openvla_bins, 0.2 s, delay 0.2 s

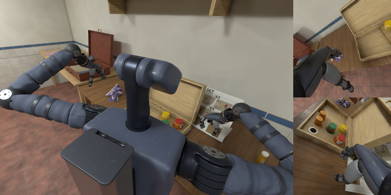R 348 183 782, -3 86 51, -53 -45 72, 53, tips 14 13 124, 24 81 125, 7 81 125, -10 40 66, -22 39 60. L -298 -100 844, -2 86 51, -48 44 -76, 96, tips 15 12 123, 21 -106 124, 4 -106 125, -13 -107 122, -28 -104 102. Base. Camera 708, 2 -86 -51

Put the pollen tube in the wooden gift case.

164 134 119 129 121 125 141 128 128 128 128 128 128 128 128 128 128 128 128 128 128 128 128 128 128 128 128 128 255 128 128 128 128 128 128 128 128 128 128 128 128 128 128 128 128 128 128
